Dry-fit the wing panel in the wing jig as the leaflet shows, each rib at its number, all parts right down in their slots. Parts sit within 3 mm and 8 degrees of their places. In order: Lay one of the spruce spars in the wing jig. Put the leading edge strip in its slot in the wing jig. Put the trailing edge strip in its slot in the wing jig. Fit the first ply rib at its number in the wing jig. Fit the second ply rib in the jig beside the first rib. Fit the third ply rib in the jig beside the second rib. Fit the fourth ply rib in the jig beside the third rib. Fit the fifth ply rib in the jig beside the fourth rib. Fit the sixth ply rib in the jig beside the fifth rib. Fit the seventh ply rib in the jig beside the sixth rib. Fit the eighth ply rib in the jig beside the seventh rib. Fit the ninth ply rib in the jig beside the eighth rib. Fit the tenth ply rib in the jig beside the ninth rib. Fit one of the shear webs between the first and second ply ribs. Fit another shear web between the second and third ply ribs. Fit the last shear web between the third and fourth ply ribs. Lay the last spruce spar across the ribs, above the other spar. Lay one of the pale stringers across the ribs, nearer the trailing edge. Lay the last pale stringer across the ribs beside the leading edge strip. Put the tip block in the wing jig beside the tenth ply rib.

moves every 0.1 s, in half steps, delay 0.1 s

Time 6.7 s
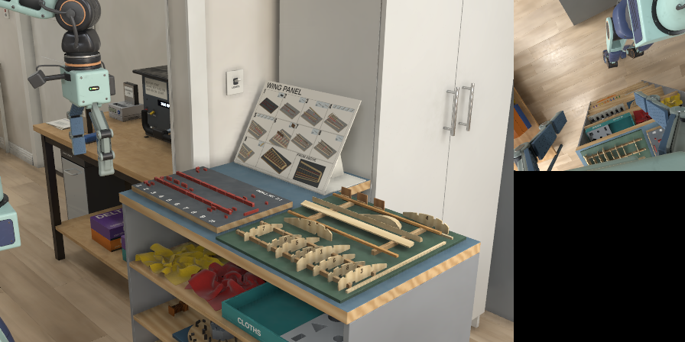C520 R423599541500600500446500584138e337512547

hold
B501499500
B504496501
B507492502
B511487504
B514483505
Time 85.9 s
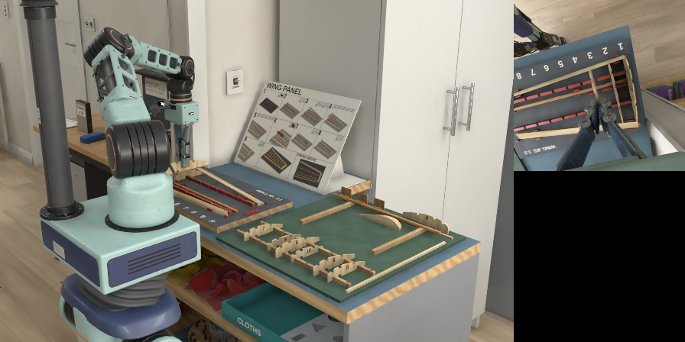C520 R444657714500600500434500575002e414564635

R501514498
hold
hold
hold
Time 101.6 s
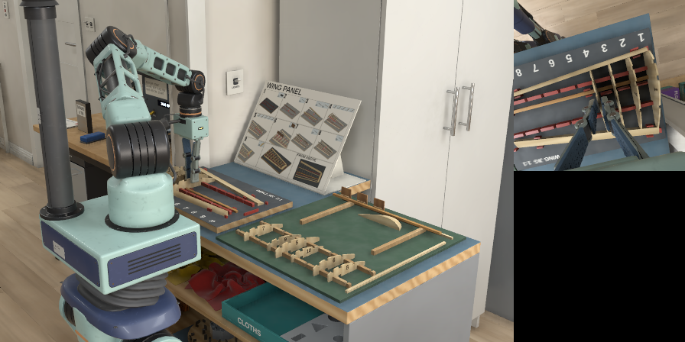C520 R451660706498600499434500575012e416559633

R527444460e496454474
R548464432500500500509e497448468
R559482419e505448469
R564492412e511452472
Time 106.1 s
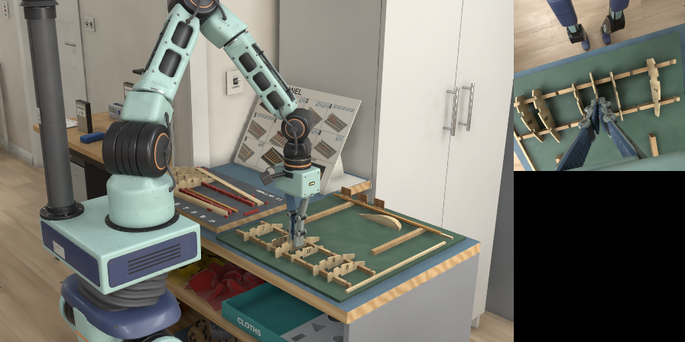C520 R523668606500600501434500575002e466532614

R499476502e481492498
R500456500
R500438500
R500440500
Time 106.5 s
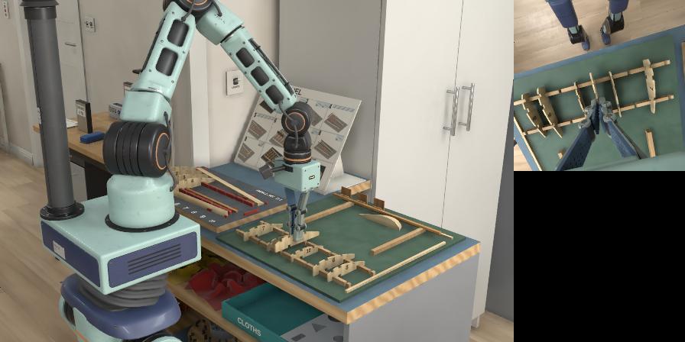C520 R523661606500600501434500575002e460528611

R500458500
R500478500
hold
hold
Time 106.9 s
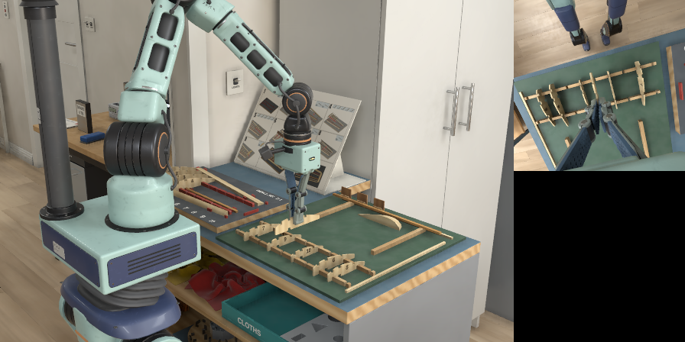C520 R523653606500600501434500575002e457525608

hold
R496486509
R486474520
R468474547e453494501
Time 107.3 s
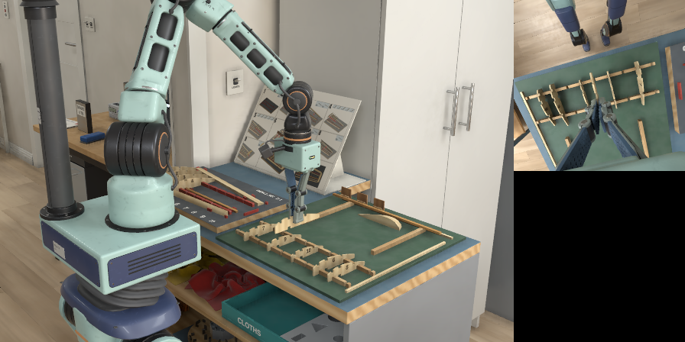C520 R522650608500600501434499575002e454524607

R450480572e439498508
R440490585e439502510
R439496587e444506512
R437500590e448510514
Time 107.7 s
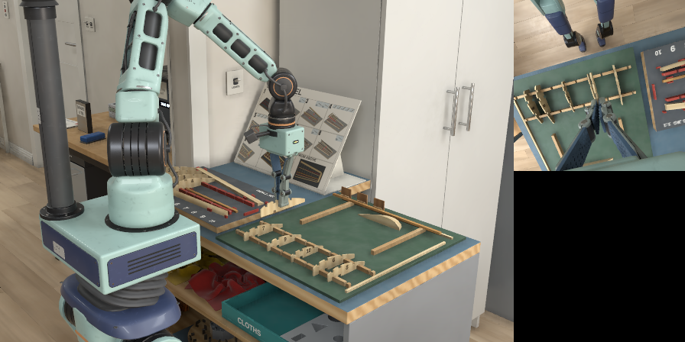C520 R510647626500600500434500575002e441524609

R437500590e452512514
R438500588e454514514
R438500588e457516513
R438502588e458520514
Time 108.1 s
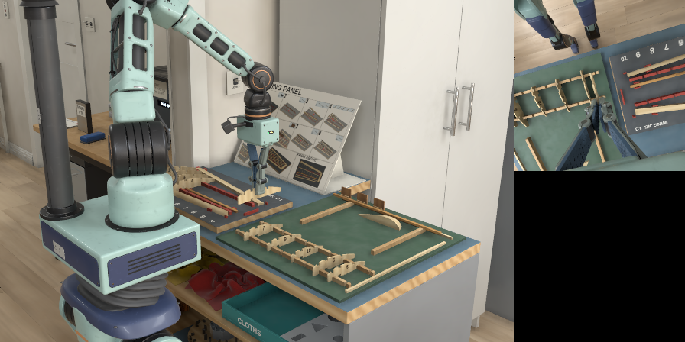C520 R497647643500600500434500575002e430528613

R437502590e461524518
R437500590e463524518
R438500588e468526518
R438500588e469530519
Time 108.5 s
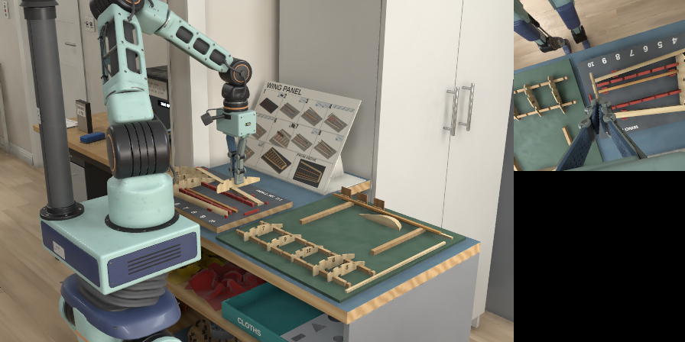C520 R483647663500600500434500575002e422534617

R438500588e472532523
R437502590e476534524
R437504590e480538526
R438510588e483544528
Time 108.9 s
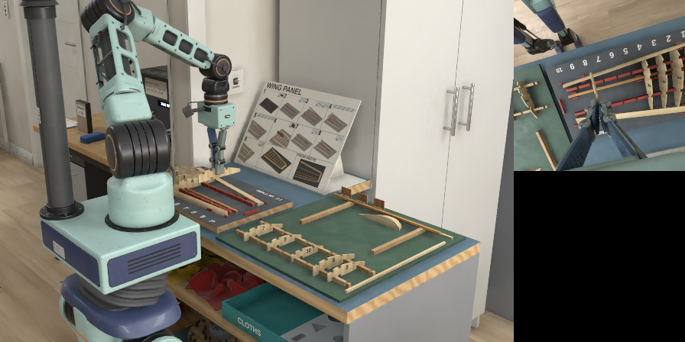C520 R469647683500600500434500575002e416542623

R441520581502498501500e489546530
R458540560
R480556530
R494550513
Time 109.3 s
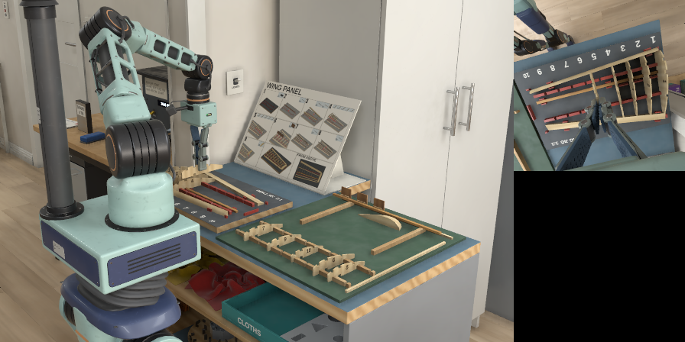C520 R457655698500600499434500575002e414552630

R501532503
R503514499
hold
hold
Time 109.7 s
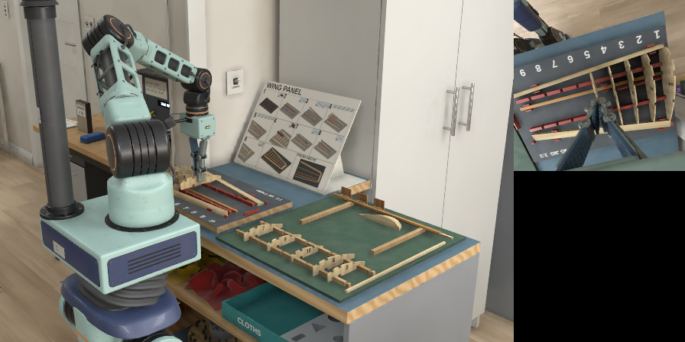C520 R457660698499600500434499575002e415554631

hold
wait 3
R500510500
R500518500
R500520500
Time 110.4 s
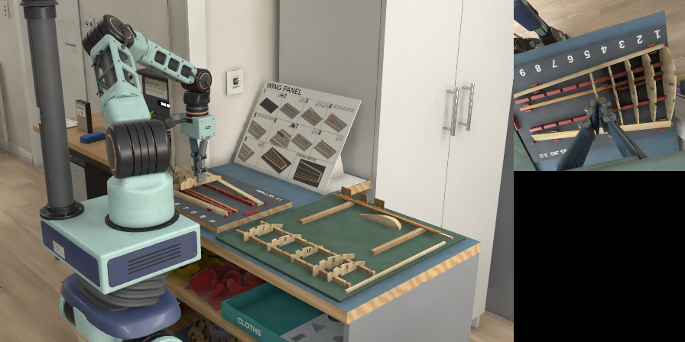C520 R457662698499600500434499575002e415555631

R500516500
R500512500
R500510500
R500506500
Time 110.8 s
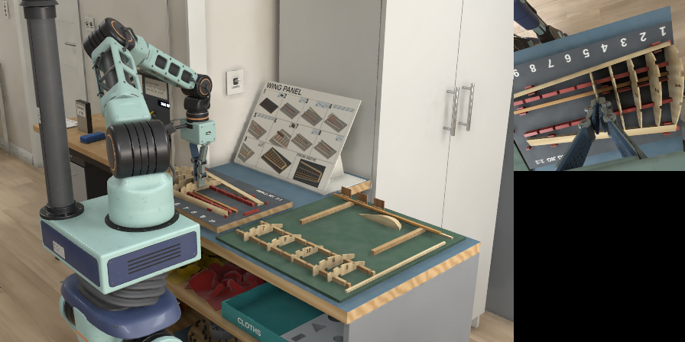C520 R457664698499600500434499575002e415556632

hold
hold
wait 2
R500500500500500500514
R500500500500500500506
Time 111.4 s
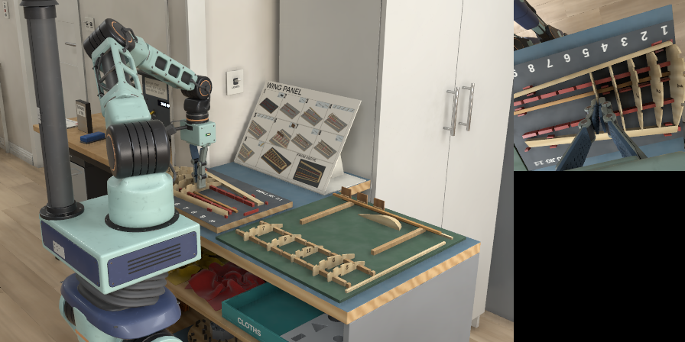C520 R457665698499600500434499575002e415556632

hold
hold
hold
hold
R500490500
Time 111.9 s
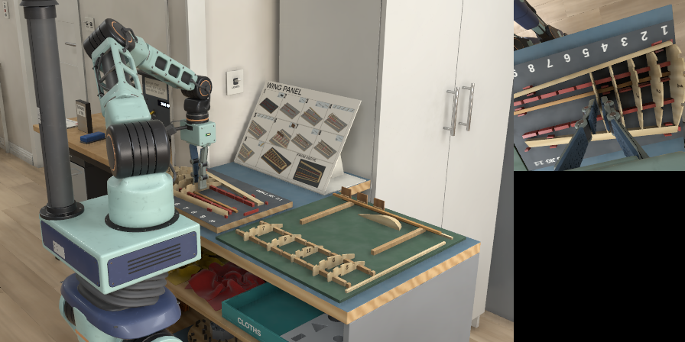C520 R457665698499600500434499575012e415556632

R500476500e494494493
R500454500
R502440495
R526442468
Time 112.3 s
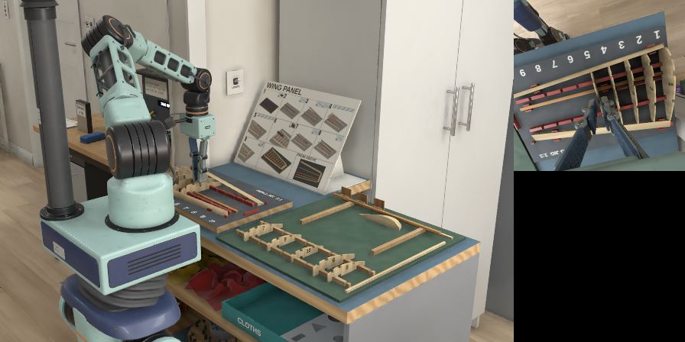C520 R458656698500600501434499575012e414552629

R546458437500500500509
R557476423e511454472
R562488416e513462475
R560496415e521466479
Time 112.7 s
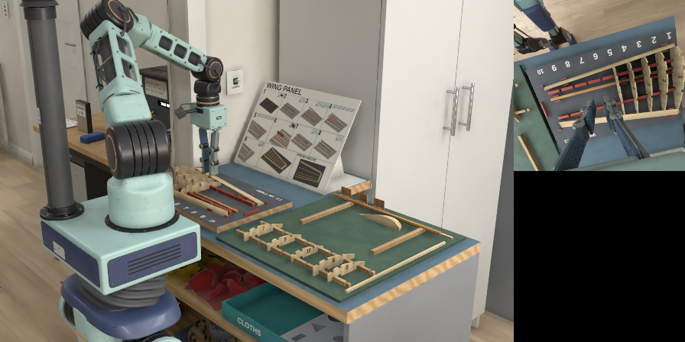C520 R471649680499600501434499575021e417542623

R563498414e524466480
R562500416e527470484
R563500414
R562500416
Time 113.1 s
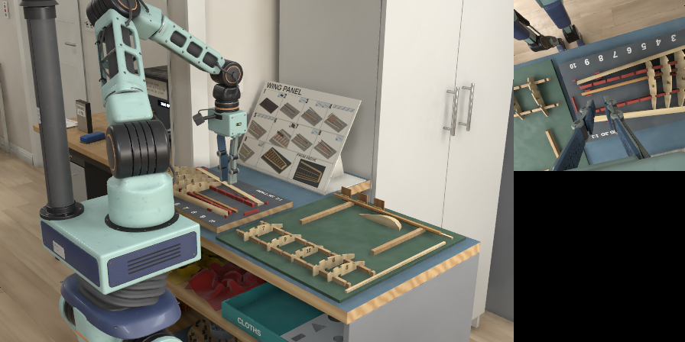C520 R483649664499600501434498575021e424534618

R562500416
R560500415e534482487
R561500413
R561500418
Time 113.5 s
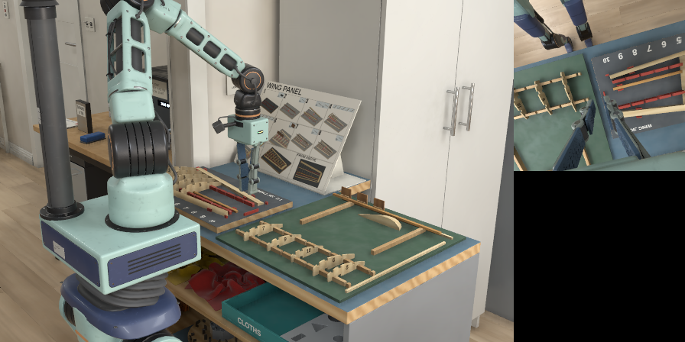C520 R499649642500600501434499575021e433528614

R562500416
R562500416e543492493
R563500414
R562500416
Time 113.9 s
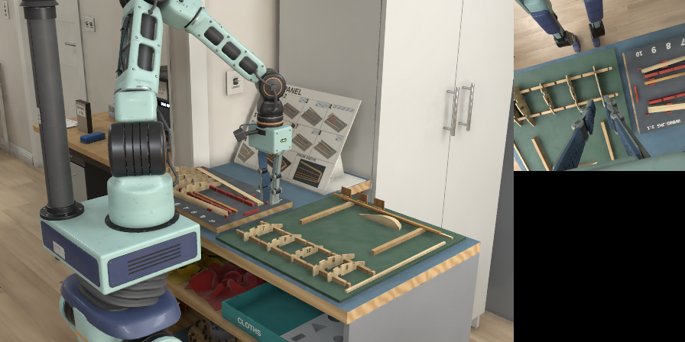C520 R511649626500600501434499575021e444526611

R559500417
R562500416e552500493
R561500418
R561500418
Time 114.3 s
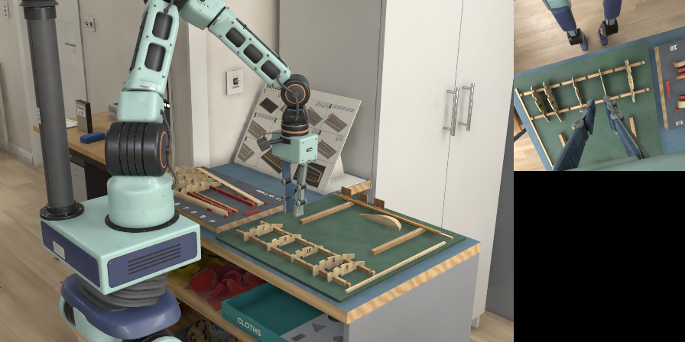C520 R527649605500600501434499575021e457525608

R562500416
R562506416e563514491
R558514421
R546528437
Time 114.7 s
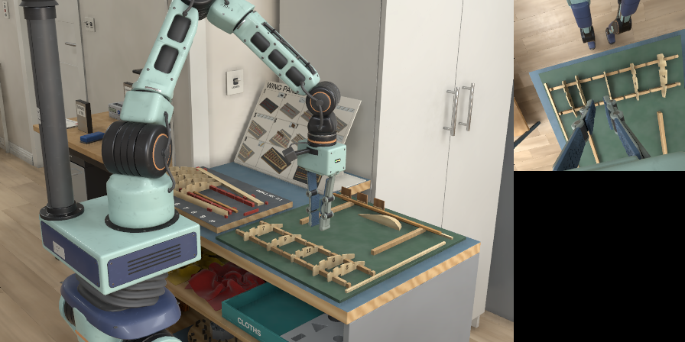C520 R539651589500600501434499575021e472528605

R530540459
R513538482
R504528495
R500512500
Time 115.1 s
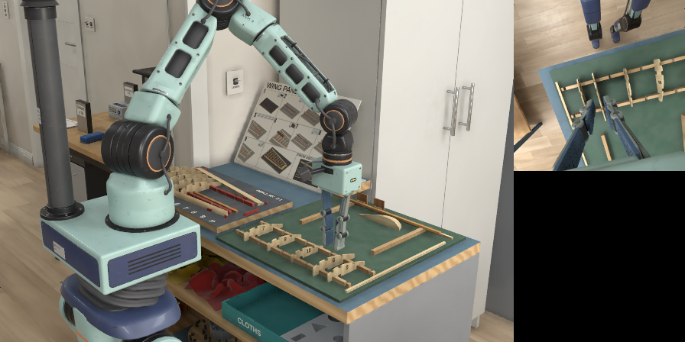C520 R543659584500600501434499575021e481532605

hold
hold
hold
hold
R500512500500502500500
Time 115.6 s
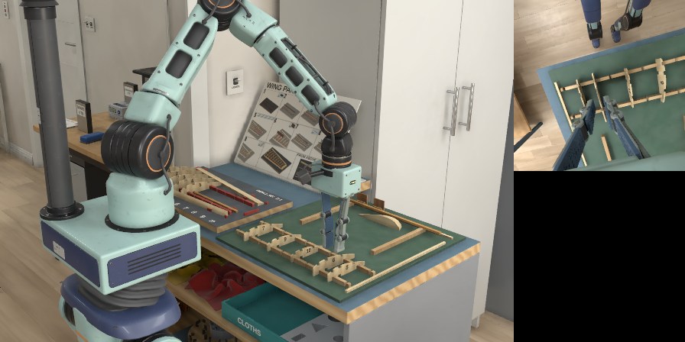C520 R543659584500600501434500575021e480532605

R498524499
R500532500
R500534500e517520512
R500528500
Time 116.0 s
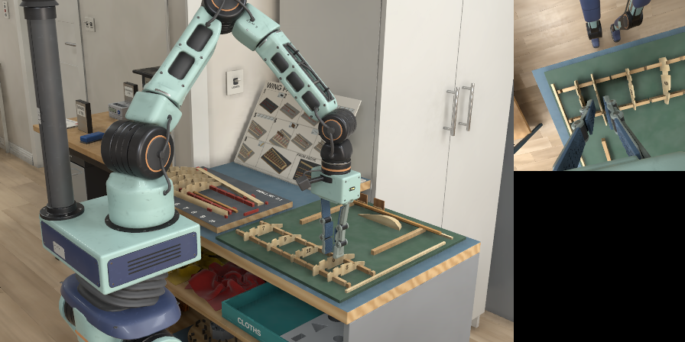C520 R543666584500600501434499575021e484535607

R500516500
R500508500
R500502500
hold
